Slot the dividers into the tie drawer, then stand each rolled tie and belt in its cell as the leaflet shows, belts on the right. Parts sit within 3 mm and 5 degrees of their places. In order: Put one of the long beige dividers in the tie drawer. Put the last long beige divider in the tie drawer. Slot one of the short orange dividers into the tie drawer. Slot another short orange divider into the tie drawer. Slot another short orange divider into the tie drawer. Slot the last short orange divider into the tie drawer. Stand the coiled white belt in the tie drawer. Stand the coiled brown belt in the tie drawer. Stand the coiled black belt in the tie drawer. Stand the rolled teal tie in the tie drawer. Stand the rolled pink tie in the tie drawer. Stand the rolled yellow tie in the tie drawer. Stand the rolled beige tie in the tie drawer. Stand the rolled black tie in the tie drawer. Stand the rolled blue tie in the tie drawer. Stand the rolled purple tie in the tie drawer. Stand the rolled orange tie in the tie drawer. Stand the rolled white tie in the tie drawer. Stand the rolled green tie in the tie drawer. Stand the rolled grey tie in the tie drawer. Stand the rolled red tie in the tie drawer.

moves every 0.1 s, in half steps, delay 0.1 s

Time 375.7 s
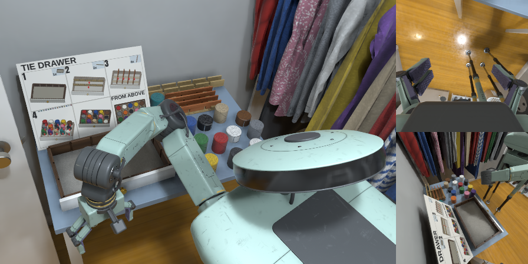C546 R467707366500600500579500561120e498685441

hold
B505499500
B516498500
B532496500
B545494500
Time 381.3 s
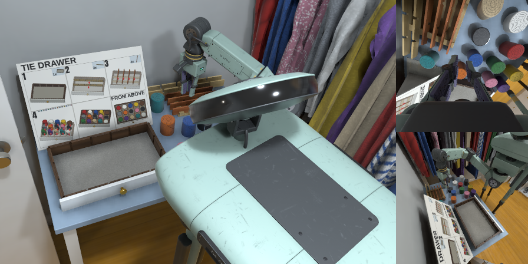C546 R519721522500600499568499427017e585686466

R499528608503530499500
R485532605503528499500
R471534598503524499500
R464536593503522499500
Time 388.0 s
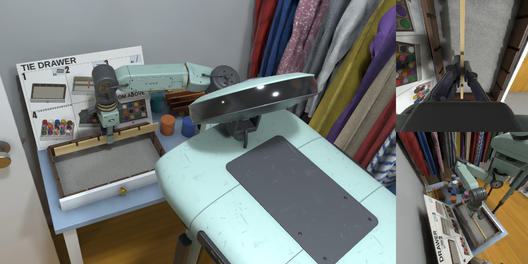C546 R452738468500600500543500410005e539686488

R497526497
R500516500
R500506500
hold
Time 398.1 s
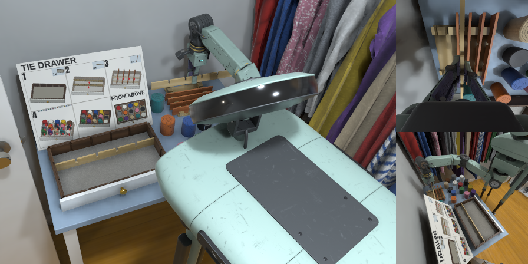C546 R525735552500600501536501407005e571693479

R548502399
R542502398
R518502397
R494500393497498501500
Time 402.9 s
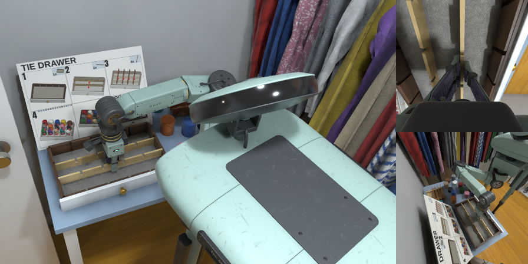C546 R458753451500600500543500410005e540693490

R501514498
R500506500
hold
hold
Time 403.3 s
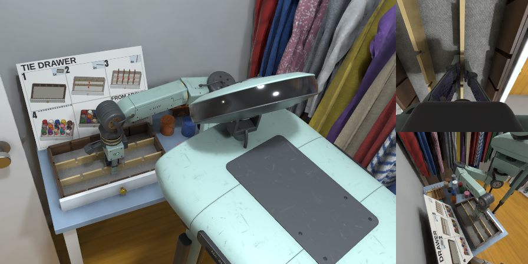C546 R458755451500600500543500410005e540694491

R500502500500500500514
R500502500500500500511
hold
hold
hold
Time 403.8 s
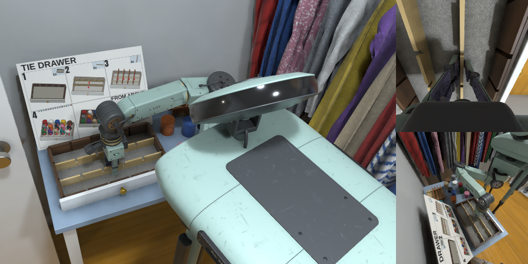C546 R458756451500600500543500410016e540694491

hold
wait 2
R500486500
R500468500
R502442501
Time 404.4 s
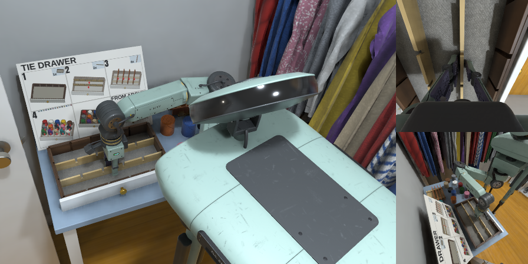C546 R458755451500600500543500410017e540694490

R504424506
R519420526
R537428546
R552454566499502497500
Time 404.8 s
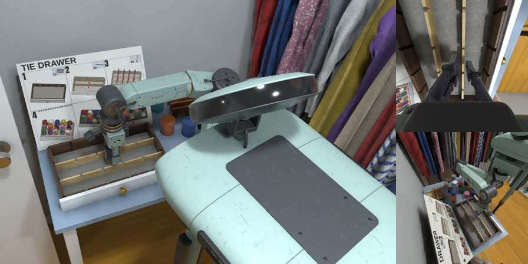C546 R460740453499600500543501410017e543688488

R564478580
R566494583500502500500
R566500583500502500500e582504466
R566500583501504498500e575496463
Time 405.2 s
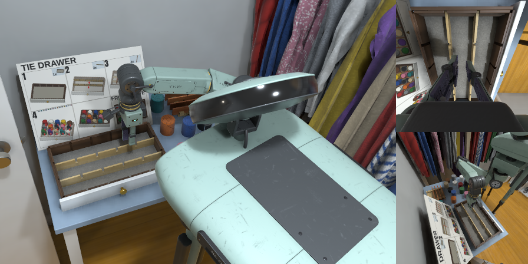C546 R472733469499600500542500409017e560692484

R567500581e564504467
R566502583e561490461
R567502586501502498500e552488461
R566498583
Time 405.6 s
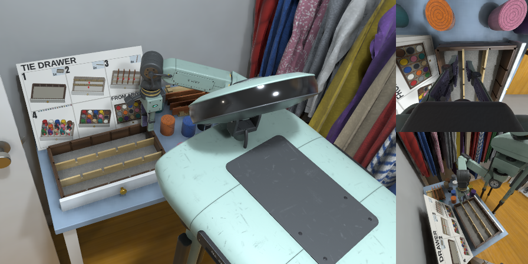C546 R487734487500600499541499409017e574691476

R566500585502502501500e536514478
R565500582502502501500e530486471
R565500581e522482475
R565500581501502498500e514498487
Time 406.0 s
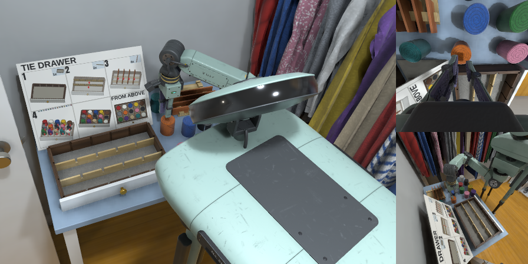C546 R501733505499600499539500408017e582691470

R565502582501504498500
R565502582
R562502579503502499500
R548504564
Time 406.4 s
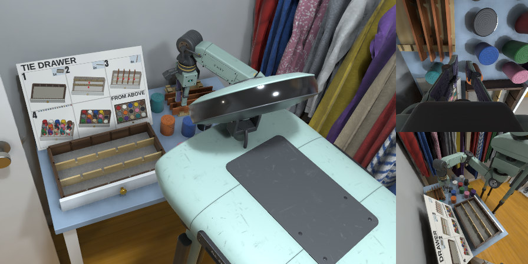C546 R515734523500600499537499407017e585692469

R534508547
R520514528
R510518513
R504514506
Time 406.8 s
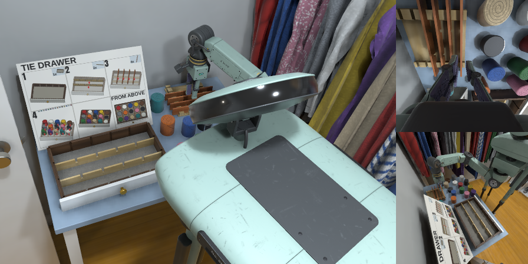C546 R523735533500600500537500407017e584694470

R499504502500502500500
R498500499
hold
hold
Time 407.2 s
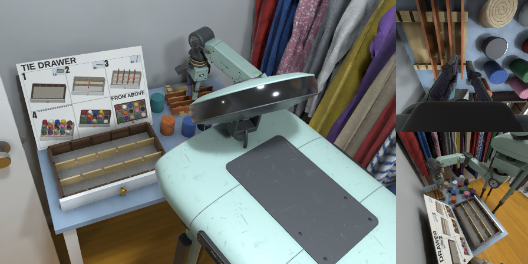C546 R524737534500600500536500407017e585695470

R507510503
R515524505
R525540508
R528552510
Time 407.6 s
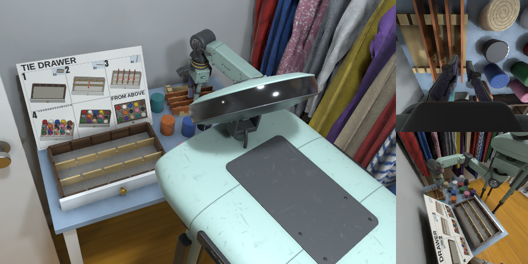C546 R526740535500600500536500407017e586696469

R521558507
R509554504
R502546501
R500534500
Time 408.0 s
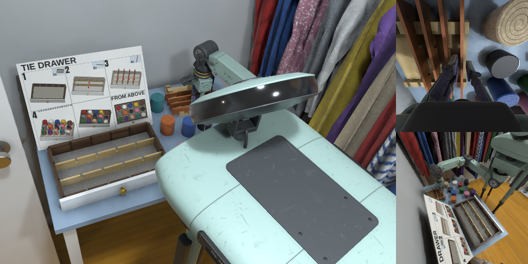C546 R530752536500600500536500407017e588702469

R500518500
hold
R498500499
R498500499500500500483
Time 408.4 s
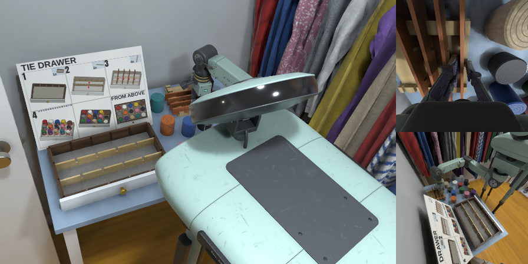C546 R530755536500600500536500407017e589704468

R500500500
hold
hold
hold
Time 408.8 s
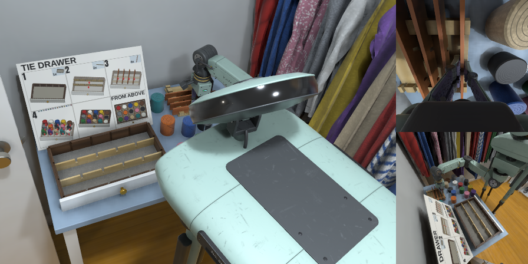C546 R530756536500600500536500407006e589704469

hold
hold
hold
R500486500
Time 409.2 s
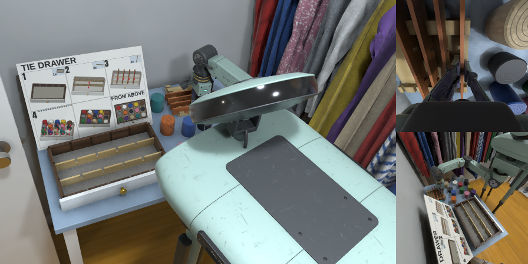C546 R530756536500600500536500407005e589704469

R500468500
R500438500
R500418496500504500500
R497420472500514500500
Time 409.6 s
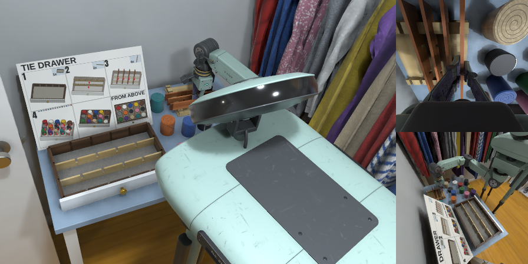C546 R530746536500600500536500407005e588701468

R495438450500526500500
R494466439500534500500
R492490433498536499500
R478500430497538501500
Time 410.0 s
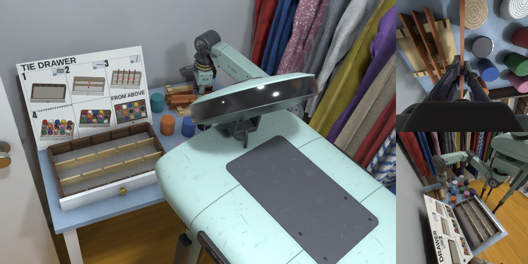C546 R529735525500600501517501401005e590693463

R464502428497538501500
R443500425500538500500
R430500426500536500500
R420500428497536501500
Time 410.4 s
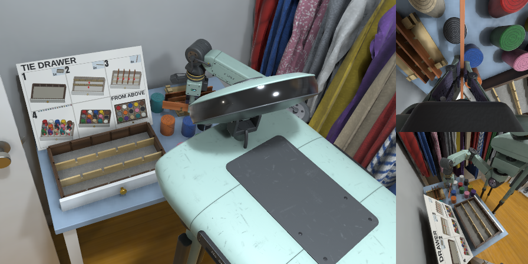C546 R519735510501600501489501401005e593689459

R416502431497534501500
R411502433499532502500e461482531
R409500434499530502500e456496542
R410500437499530502500e447506551
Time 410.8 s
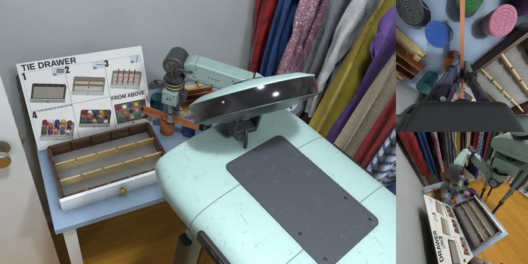C546 R501735495501600501465501406005e586682463

R407500438499530502500e438504554
R407500438499528502500e428506556
R409500439499528502500e419502552
R409500439499528502500e413504550
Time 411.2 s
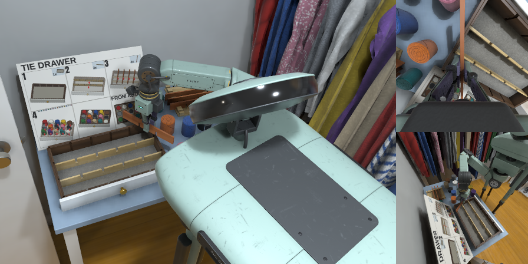C546 R481735482500600500446500416005e573683474

R409500439500528500500e407500545
R406500440500528500500e398506543
R406500440499530502500e395506535
R409500439499530502500e396496523
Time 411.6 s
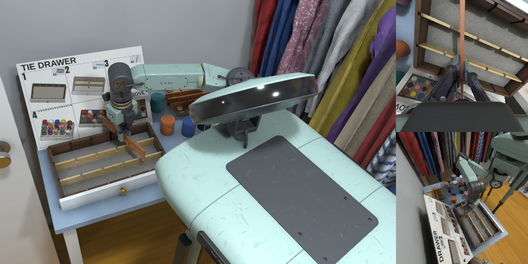C546 R461735468501600500429501429005e552683484

R411500440499528502500e392504519
R410502441499526502500e393502510
R415504446499526502500e396506503
R431506453501522503500e414516502
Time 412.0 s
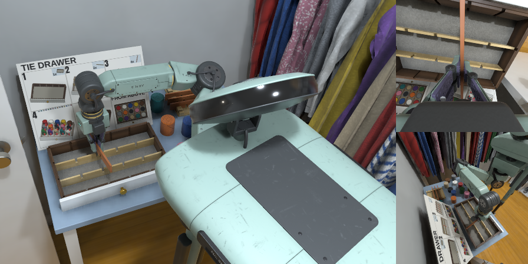C546 R442736455501600500416500446005e528683488

R448510464501516503500e435512498
R463516475499512502500e455510498
R474524484500508500500e470508498
R486530492500504500500
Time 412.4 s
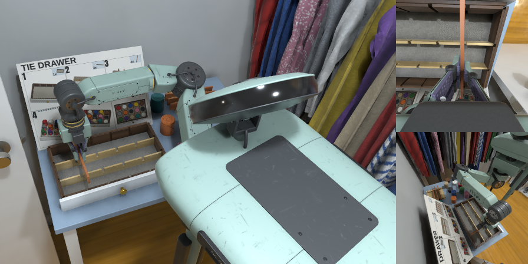C546 R431738448500600500410500456005e513685487

R496528498
R500516500
hold
hold
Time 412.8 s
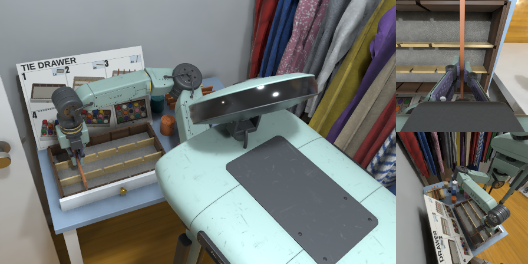C546 R430743448500600500410500457005e511687488

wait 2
R503504499
R503508499
R502510501
R502512501
hold
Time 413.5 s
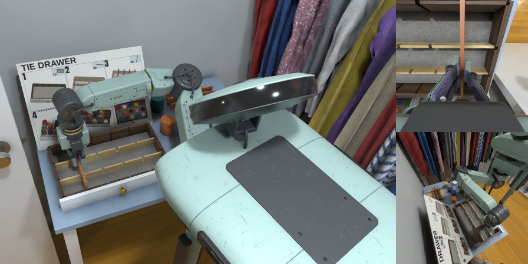C546 R431744448500600500410500457005e511688488

hold
hold
R500498500
R499496502
R499500502
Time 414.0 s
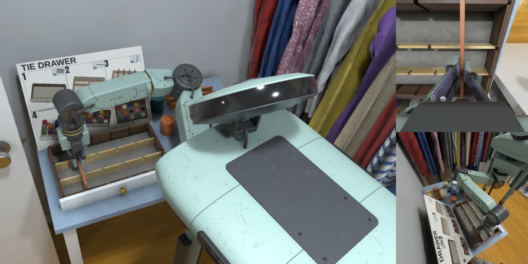C546 R431745448500600500410500457005e511688488

R500506500
R500506500
hold
hold
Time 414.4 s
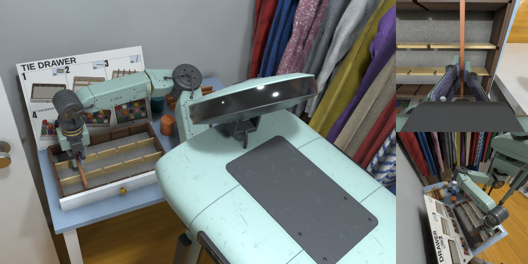C546 R430746448500600500410500457005e511688488

hold
R500496500
R500494500
R498498499
R498504499
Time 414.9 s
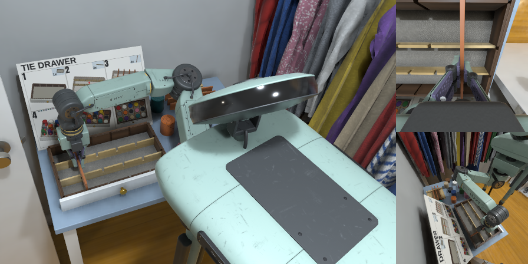C546 R430745448500600500410500457005e511688488

R500506500
hold
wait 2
R500502500
R500504500
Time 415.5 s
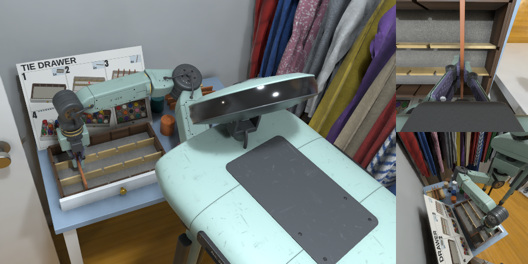C546 R430746448500600500410500457005e511688488

R500506500
R501508498
R501512498
R500512500
